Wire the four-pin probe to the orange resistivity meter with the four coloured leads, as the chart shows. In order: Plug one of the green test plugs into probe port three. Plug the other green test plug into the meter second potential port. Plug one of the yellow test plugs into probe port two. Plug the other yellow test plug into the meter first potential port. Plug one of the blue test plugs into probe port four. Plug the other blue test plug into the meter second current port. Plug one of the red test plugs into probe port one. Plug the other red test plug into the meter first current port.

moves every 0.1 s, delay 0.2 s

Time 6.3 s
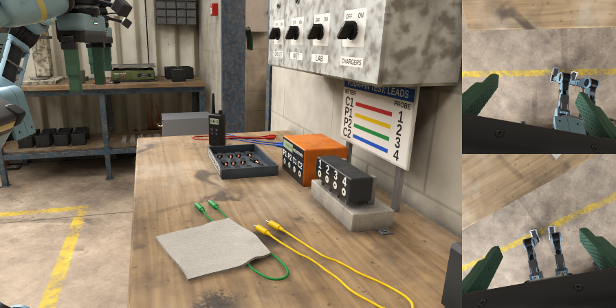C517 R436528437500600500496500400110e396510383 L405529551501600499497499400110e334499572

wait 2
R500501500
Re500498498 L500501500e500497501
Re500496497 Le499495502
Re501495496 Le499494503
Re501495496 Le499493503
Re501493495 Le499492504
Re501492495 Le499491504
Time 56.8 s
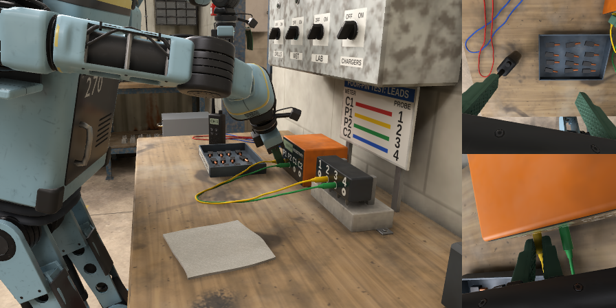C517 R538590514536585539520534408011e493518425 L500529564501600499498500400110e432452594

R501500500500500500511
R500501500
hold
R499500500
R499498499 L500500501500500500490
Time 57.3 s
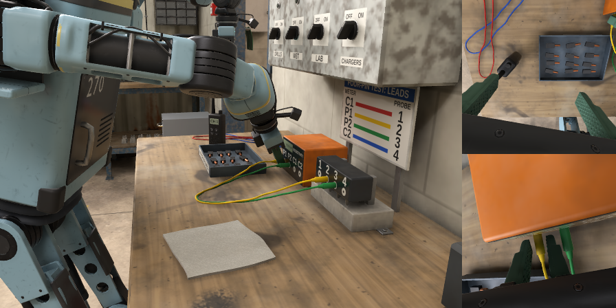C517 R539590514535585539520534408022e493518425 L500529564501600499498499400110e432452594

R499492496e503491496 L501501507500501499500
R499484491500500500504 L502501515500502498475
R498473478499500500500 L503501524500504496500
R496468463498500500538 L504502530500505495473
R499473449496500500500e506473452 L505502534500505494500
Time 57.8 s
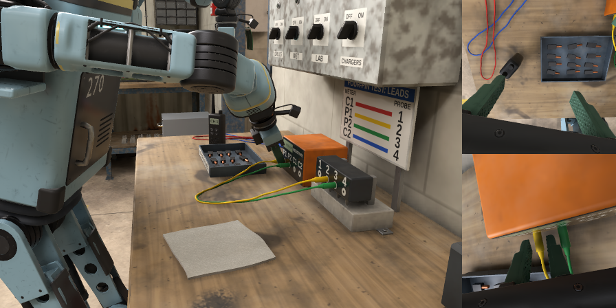C517 R538586512536585539520534408022e495515422 L501530567502600499497500400086e431454596

R501484440495500500500e502476449 L507504536500506494474
R502490437495500500500e498481448 L512507539499508493500
R502491437495500500500e495484448 L516511542499510492483
R502491436495500499500e491485449 L521516544499512491500
R502491436495500499500e487486450 L526520542498514491500
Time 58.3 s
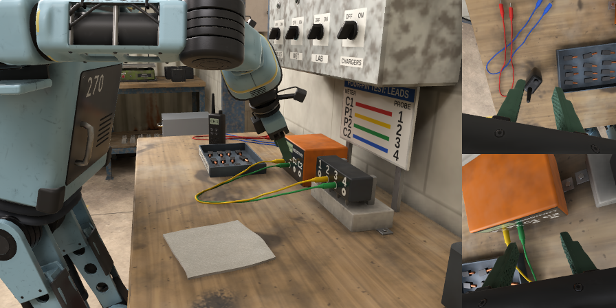C517 R538574486537586534520528406060e497503398 L504531586513599497485499401039e423465605

R503490436495500500500e484486452 L530521537497514491500
R502493436494500500500e481488455 L530523531497513491500
R502493436495500500500e478490456 L523519523498510493500
R502492437495500499500e475489457 L514510514499506495500
R501495436495500500500 L507505506500503498500
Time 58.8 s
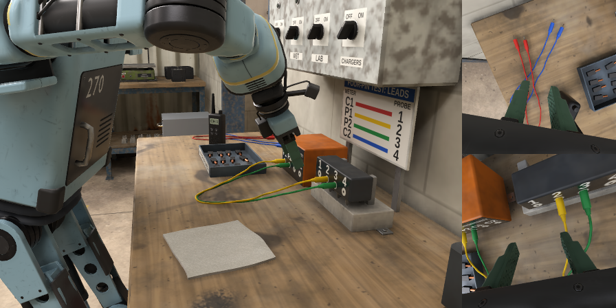C517 R538570452538589526520520404060e490496371 L518542606527595487462499408028e426484611

R502494436495500500500
R503494436495500499500e470496465
R502495437495500499500e470495469
R502495437495500499500 L500500500
R502496437495500500500
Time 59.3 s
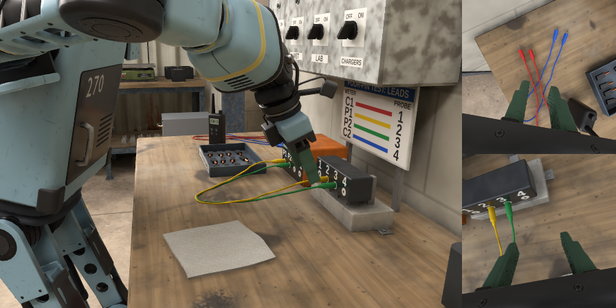C517 R540566418540590519521511403060e475492349 L522545610530594485456500410028e428487612

R502495439495501500500
R502495444495500499500
R502497457496500499500e480499487
R501498473e490499494
R501498487
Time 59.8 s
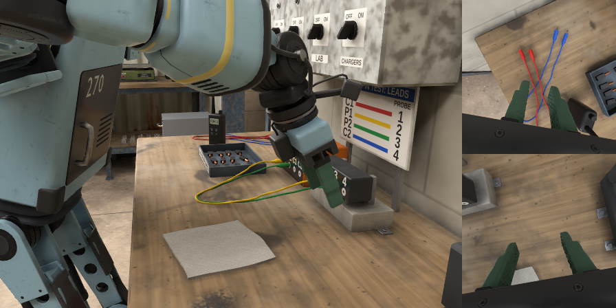C517 R540563385541591511521502402060e459494335 L522545610531594485456500410028e428487612

hold
hold
hold
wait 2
L499501501
L498503502500499500500
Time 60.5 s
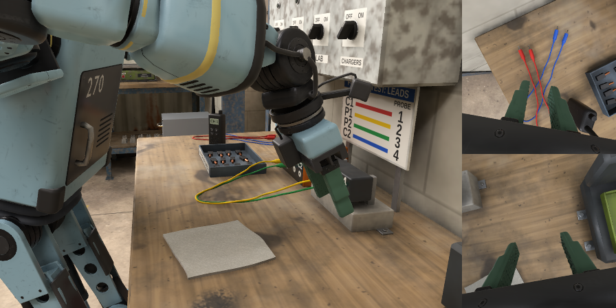C517 R541563378541591509521500402060e456493333 L522545610531594485456500410028e428487612

L498504504e498503501
L497505505499498499500e497502501
L496506505499498499500
L496508505499498500500
L496509505498497500500
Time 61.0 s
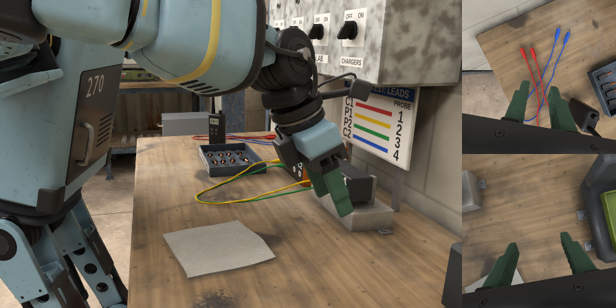C517 R541563378541591509521500402060e456493333 L521546612531594485458500409028e427488612

L495512505498497499500
L495514505498498499500
L496514504498498499500e496511502
L497516502498497500500e496514502
L498517500498498500500e498515502
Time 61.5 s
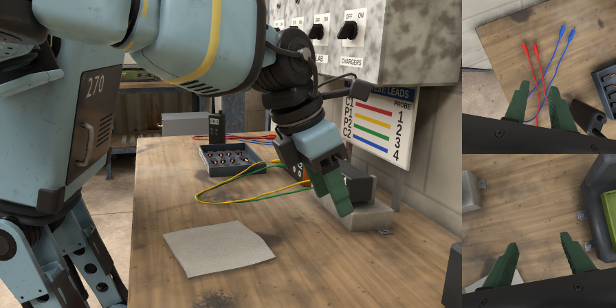C517 R541563378541591509521500402060e456493333 L518552615533593483462497408028e424491613

R500500500e501498501 L499518498497498499500e498513502
Re500499500 L500519496497499499500e499513502
L501522493497500500500e502514501
Re499497500 L503518491498500499500e502513500
L504519489498500499500
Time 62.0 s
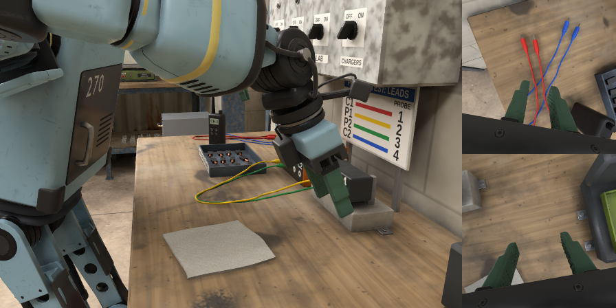C517 R540563378541591509521500402060e456493334 L517562614535592480465493407028e423499614

L506520486497501499500
L507519485498502500500
L509517484498502500500
L510514483499503499500e512509499
L511513483499503499500e512505498
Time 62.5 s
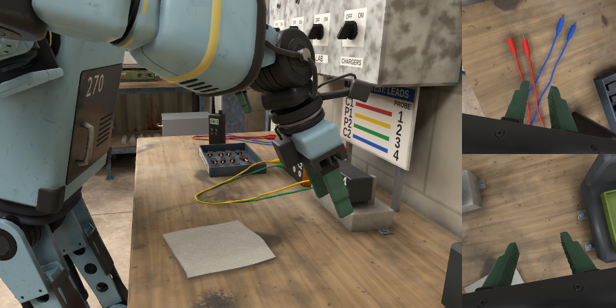C517 R541563378541591509521500402060e456493334 L520572608535590476464489407028e425506614

L513511480500504498500e514503498
L514511478500505499500e515504497
L513510480501505499500e515504497
L512506484502504499500e513501497
L510505486502504499500e512500497
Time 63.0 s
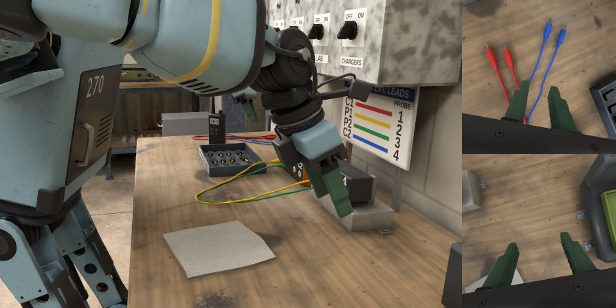C517 R540563378541591509521500402060e456493334 L526578599535589472458488410028e432510613

L510503487502504499500e512498497
L510502489502503499500e511497497
L510501490502503499500e511497497
L508500492503503499500e511496497
L507499494503503499500e508495498
